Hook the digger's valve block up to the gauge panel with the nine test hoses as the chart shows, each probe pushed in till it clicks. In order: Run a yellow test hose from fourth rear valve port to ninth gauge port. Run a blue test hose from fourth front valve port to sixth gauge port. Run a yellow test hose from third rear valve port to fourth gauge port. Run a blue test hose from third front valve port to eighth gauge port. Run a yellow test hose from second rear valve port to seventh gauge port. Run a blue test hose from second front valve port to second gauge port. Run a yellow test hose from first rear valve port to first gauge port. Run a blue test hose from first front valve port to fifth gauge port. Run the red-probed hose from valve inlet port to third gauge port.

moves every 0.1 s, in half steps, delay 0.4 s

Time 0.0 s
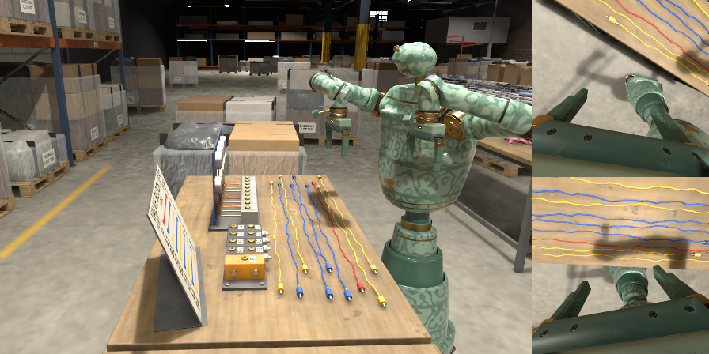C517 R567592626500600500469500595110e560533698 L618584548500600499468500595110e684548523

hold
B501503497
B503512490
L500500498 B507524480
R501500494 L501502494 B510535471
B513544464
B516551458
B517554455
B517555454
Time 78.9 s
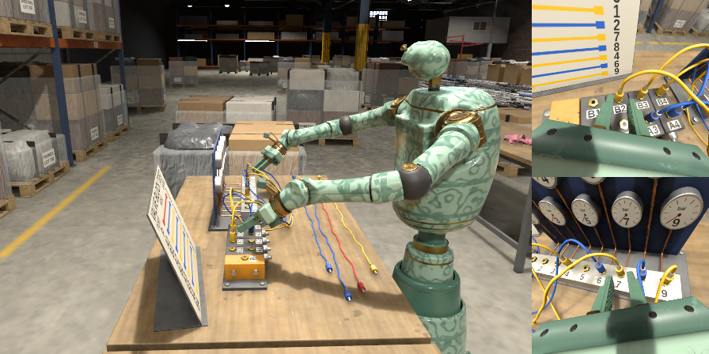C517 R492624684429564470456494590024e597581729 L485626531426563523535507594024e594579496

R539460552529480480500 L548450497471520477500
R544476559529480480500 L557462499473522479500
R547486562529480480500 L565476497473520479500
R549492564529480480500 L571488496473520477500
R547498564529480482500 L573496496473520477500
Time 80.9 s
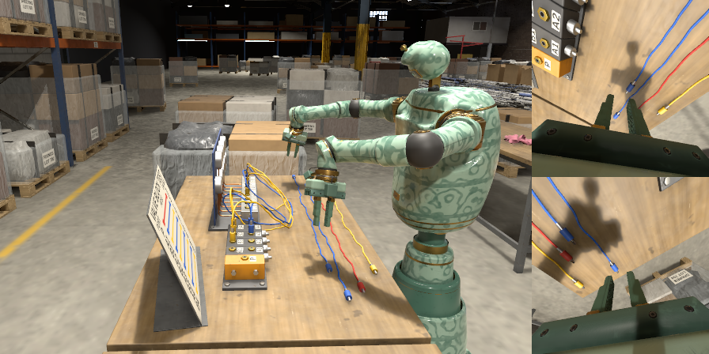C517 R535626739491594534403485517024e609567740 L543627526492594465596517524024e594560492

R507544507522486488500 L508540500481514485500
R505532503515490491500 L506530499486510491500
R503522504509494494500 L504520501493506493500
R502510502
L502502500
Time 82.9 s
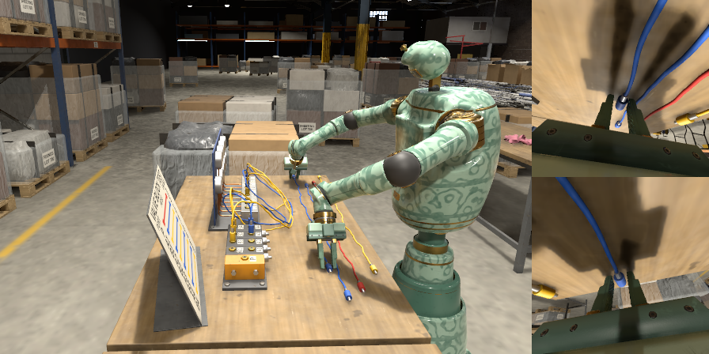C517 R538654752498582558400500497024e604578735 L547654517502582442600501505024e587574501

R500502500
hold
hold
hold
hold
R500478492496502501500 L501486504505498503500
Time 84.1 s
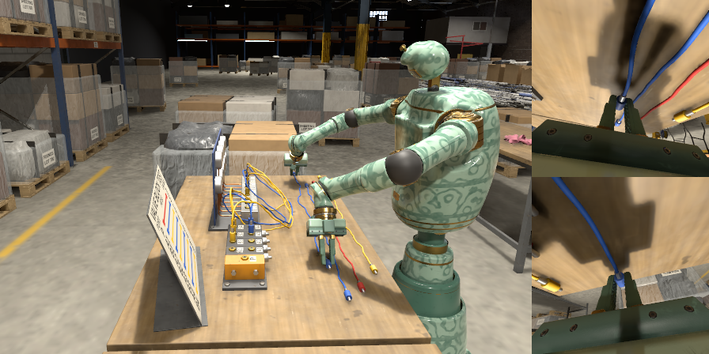C517 R538645749497585552400496500015e606574737 L546648519501585447600504509016e589570498

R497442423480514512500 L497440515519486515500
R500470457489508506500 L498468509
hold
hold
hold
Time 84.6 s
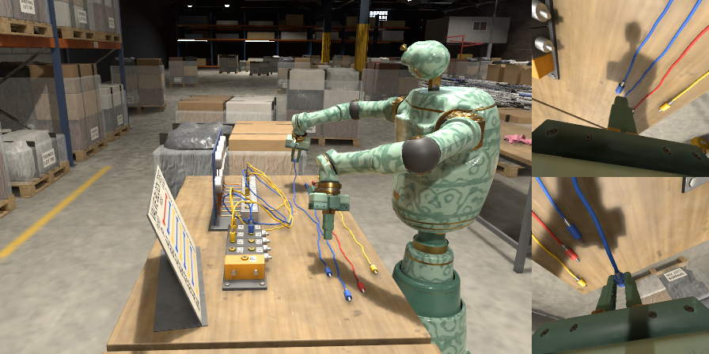C517 R538625730491593536402484516015e609566740 L546630523494593464596516524000e595561491

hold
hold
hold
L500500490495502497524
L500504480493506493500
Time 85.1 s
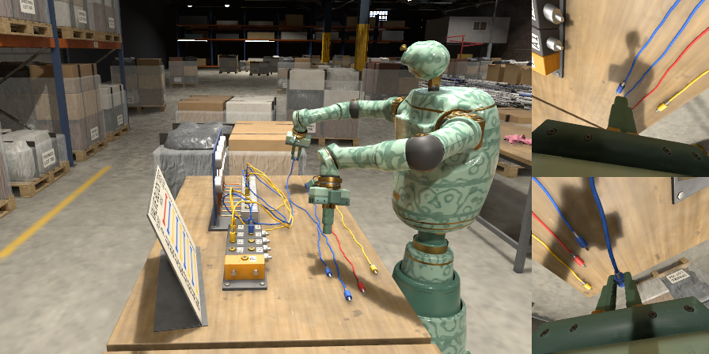C517 R537624729491593534403484517015e608566740 L545629524494593465595516525000e596561490

L500520480487510488500
L501540485483512485500
L500548492478512484500
L501546496479512486500
L502540498483512487500
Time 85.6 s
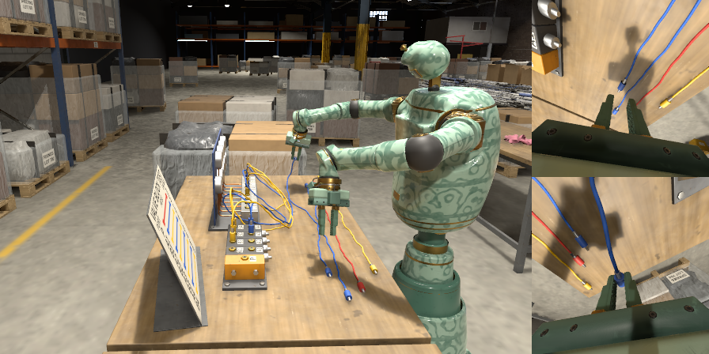C517 R537624729491593534403484517015e608566740 L545631520497592460597513521024e595561491

L504532499486510489500
L502524500490508492500
L500518500495504495500
L500508500498502498500
hold
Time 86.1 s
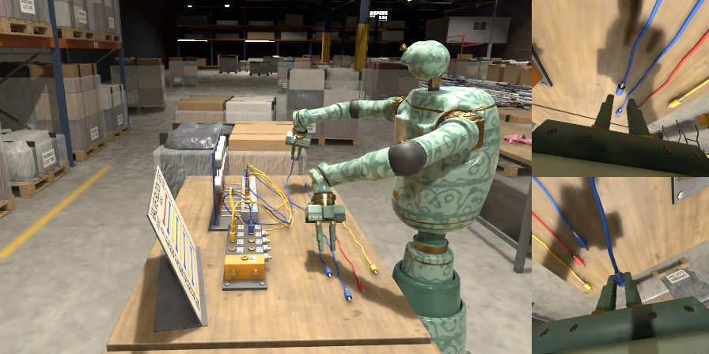C517 R537624729491593534403484517015e608566740 L545642519503584445600502509024e587567499

hold
hold
hold
hold
L502498498
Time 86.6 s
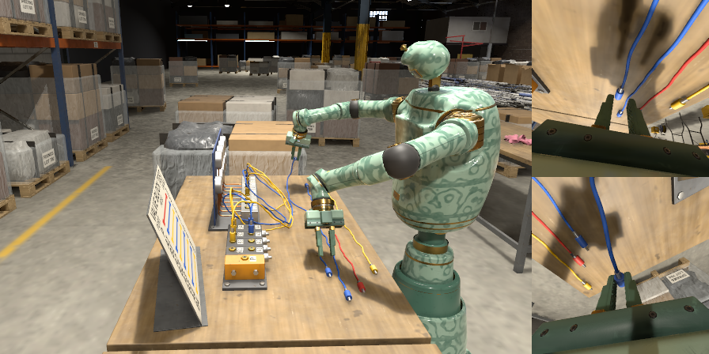C517 R537624729491593534403484517015e608566740 L545644519504582443600500507024e586569501

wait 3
L502516477
L502534457
L504538456500502500500
L500530471
L502524487
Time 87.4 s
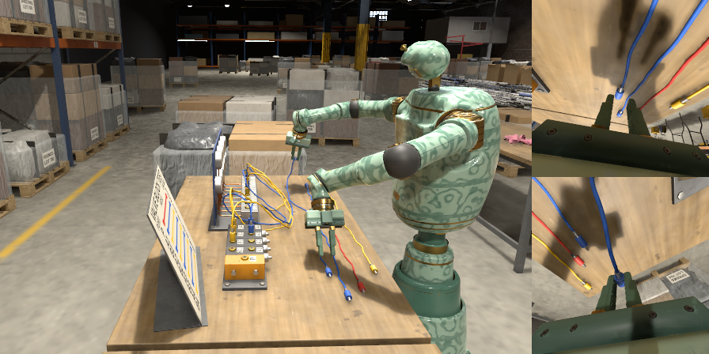C517 R537624729491593534403484517015e608566740 L545645517504582443600500507024e587569500

L501518496
L502510498
L500504500
hold
L502502500500500500476
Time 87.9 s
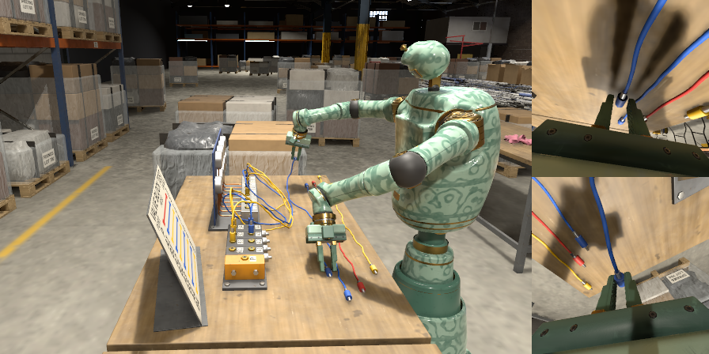C517 R537624729491593534403484517015e608566740 L546653511504582443600500506024e590574498

hold
L502502500
hold
hold
hold
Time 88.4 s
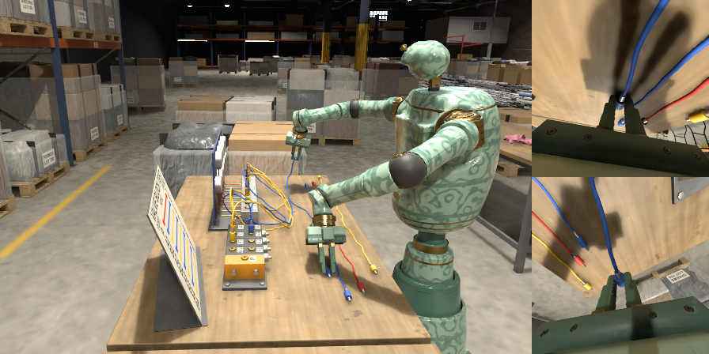C517 R537624729491593534403484517015e608566740 L545654511503582442600500506015e590574498

R499480484496502503500 L503482506505496503500
R497460464491506506500 L502460510509492506500
R498446437485510509500 L499436515517488513500
R498448415480512512500 L498422521524484518500
R495454403478514514500 L496414523526482519500
R494462397476516515500 L496414523526480519500
R495470393476516513500 L495416525524480520500
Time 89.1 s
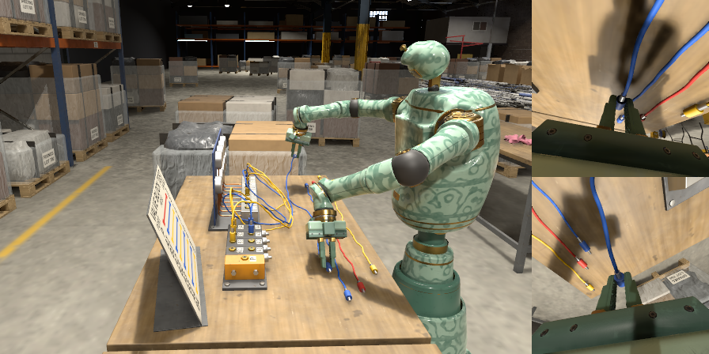C517 R537618722488595529404481522015e608564739 L546647513502586448599505511015e592570495

R497476391476514513500 L493418528524480520500
R497482391476514515500 L492420530526482519500
R495484391476514515500 L489420535526482519500
R493484391476514515500 L481426536526482519500
R489486390476514515500 L469430539527480521500
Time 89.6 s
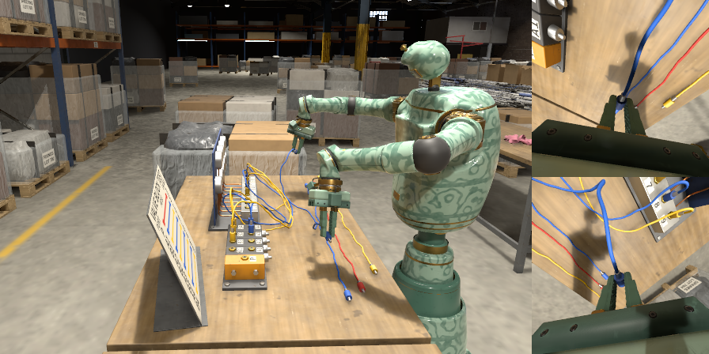C517 R535608695479597512411476539015e601562736 L544625519492595469594518530015e600560487

R485486393476514515500 L452440534527480521500
R477484394476516515500 L436450529525482522500
R467482396476516515500 L427460521525482522500
R460482400476514515500 L421468513527482521500
R451482406476514515500 L418474510527482521500
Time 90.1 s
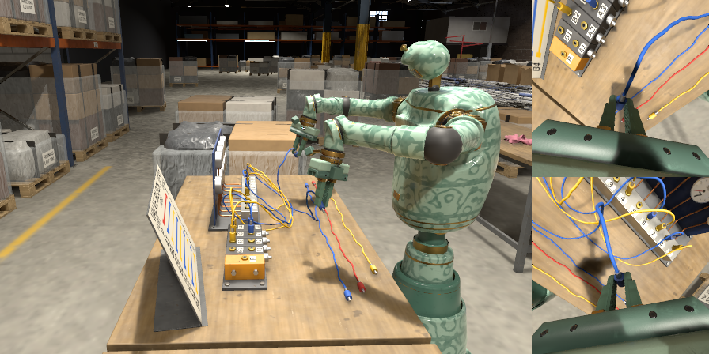C517 R532605666466594496421474555015e591563728 L537606529477597490582525551015e603554485

R440480412477514517500 L416478506527482521500
R428480422477514517500 L414480507525482524500e482508514
R417480433477514517500 L415484504525480524500e479508516
R411480442477516517500 L415484504525480522500
R406478447479516516500 L415488502527482521500
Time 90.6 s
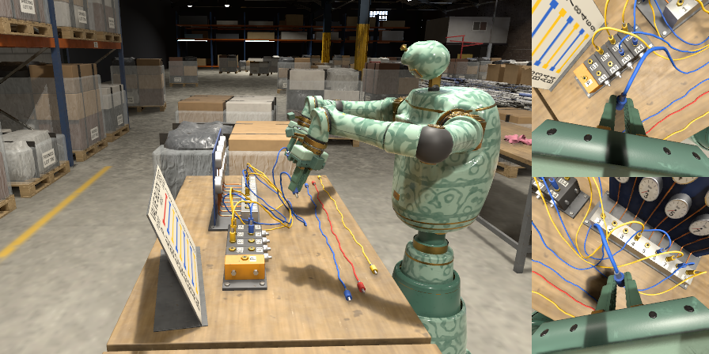C517 R521600640453587483433477571015e579565714 L517598533461592507568524569015e598555488

R403480450479514516500e476508440 L413494503527482523500
R401484454477514517500e480508439 L416504500525480524500
R399496465477516517500 L436532498525480522500
R408516477477516517500 L463562497525482522500
R437556490479514516500 L485582499525482522500
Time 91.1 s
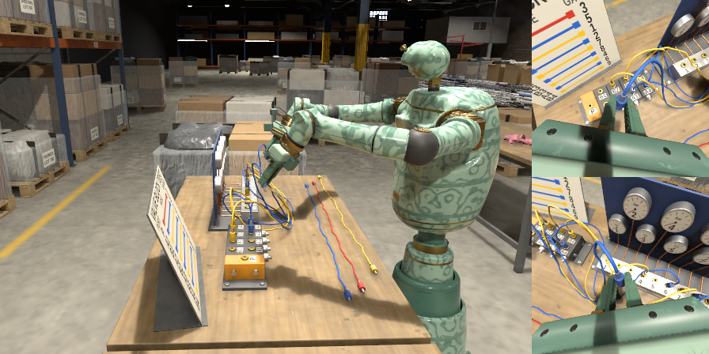C517 R497595624440576474446485583015e571568697 L494594534442579519551517584015e592559494

R471588500483512516500 L502586500522484518500
R497600505486510513500 L513582502517488515500
R511594506487508509500 L517574503514490511500
R519582504493506505500 L521564502509494506500
R521568504496504503500 L520552500505496503500
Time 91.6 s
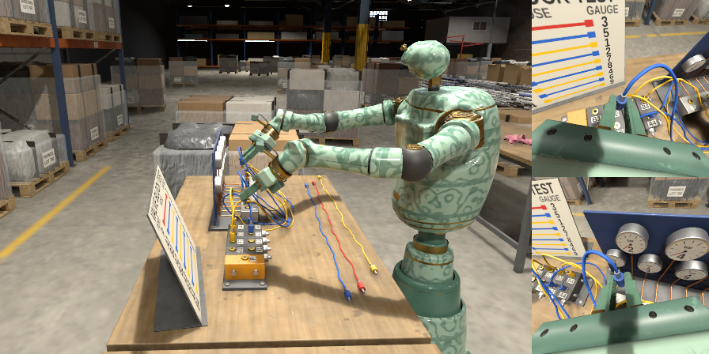C517 R478604618427561469458496591015e570578686 L485610534426563524534505594015e593571494

R521550504e514526508 L518538500
R519534502e510516508 L516528501
R511518502e505508505
L504504501
hold
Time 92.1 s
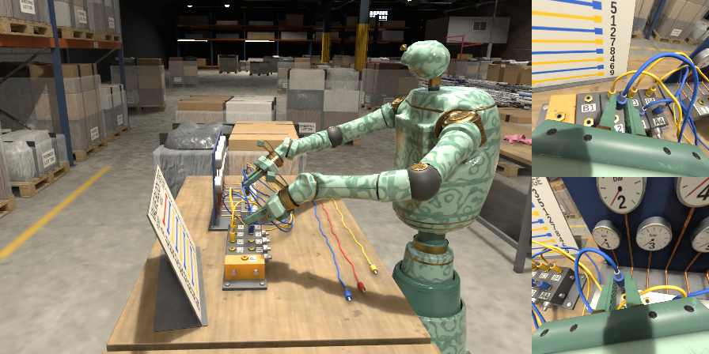C517 R482624619423556469463500593015e575591688 L489625534421556524529499596015e598581493

hold
R502498500 L500498500500500502500
hold
R502506500 L500506500
R502520498 L498520498
R502528498 L498528498
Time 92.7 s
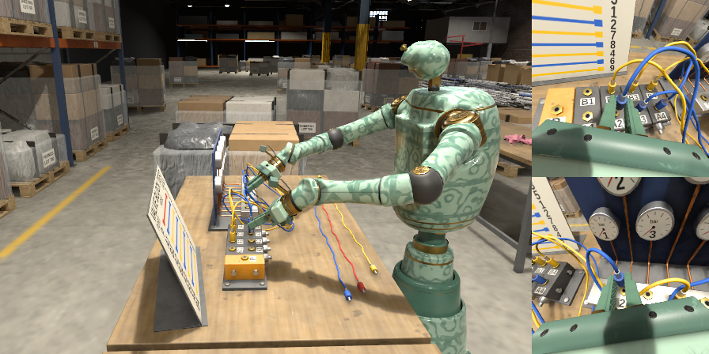C517 R483626619423556469463500593015e576592689 L490627534421556524529500596015e599582492

R502524498 L500524498
R502514500 L502514498
R504506501 L502506500
L504502501
R505502503
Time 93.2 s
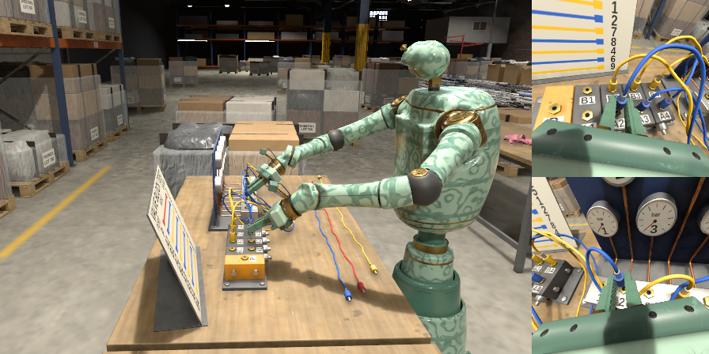C517 R484631618423556469463500593015e576595688 L489632534421556524529499596015e598584494

R504504501 L504502499
R502508500 L500506500
R500510500 L500510500
R502506500500500500500
hold
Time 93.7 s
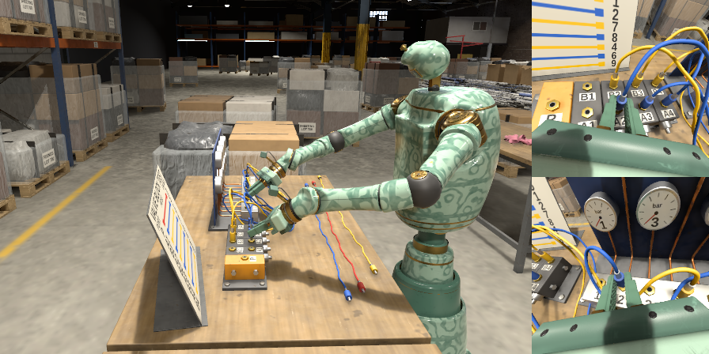C517 R484632619423556469463500593015e577595688 L490633534421556524529500596015e599585494

hold
hold
R500512500 L500508498
R500518500 L500516498e496502503
R500522498 L500520498e497504505
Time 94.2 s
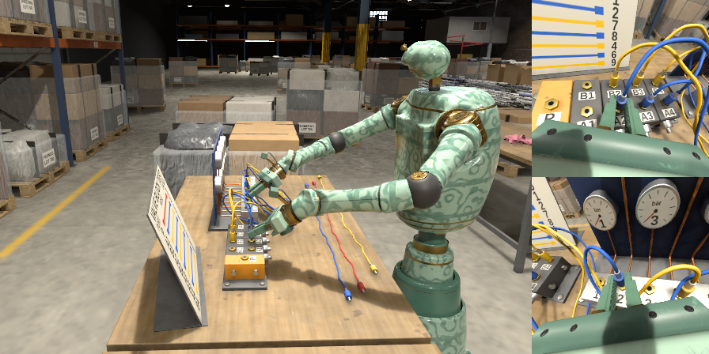C517 R484633619422555469463500593015e577596688 L490634534420555524529499596015e599586494

R500524498 L500522498e497506505
R500530498 L498528498e497510507
R500534500 L498532500e497510507
R500534500 L500526498e499506504
L500528498e497504505
Le497502505
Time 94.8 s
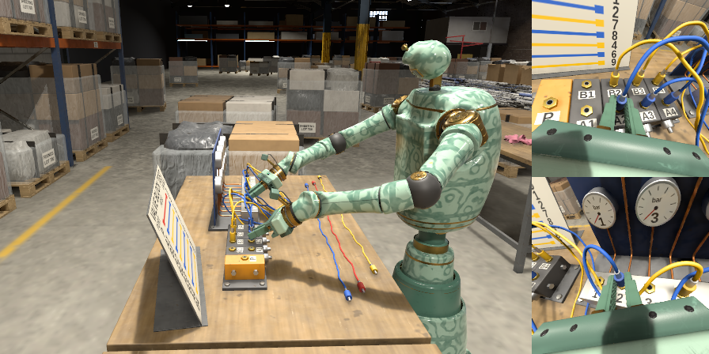C517 R484634619421553469463500593015e578597687 L490636534420554524529500596015e598587495

L500526498
L500524498
R500512500 L500514498
R500502500 L500502498
R500498500 L500498498
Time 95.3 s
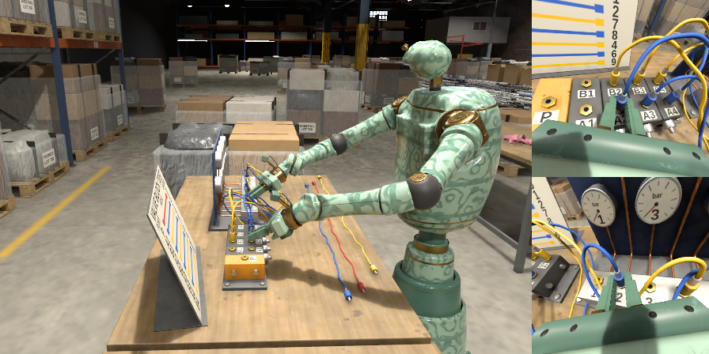C517 R484636619421553468463500593015e578598686 L490637534419553524529500596015e599587495

R500498500500500498510 L500498498498500498510
R500496500500500500509 L500498498498500500509
hold
R500498500
R504496501 L504496499
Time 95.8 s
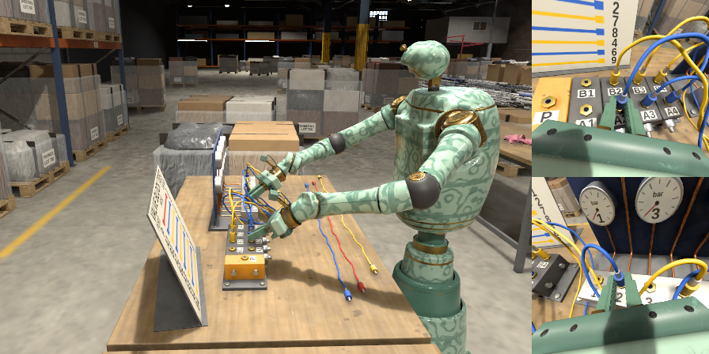C517 R484636619423555469463500593023e578597687 L490637534421556524529500596017e598586495

R520482508 L514486497
R536462519502498500500 L527472493
R553442532507494495500e504472564 L541458490493504495500
R561430543515490491500e502452573 L549450488486510491500
R561424551522486486500 L549444490480516483500
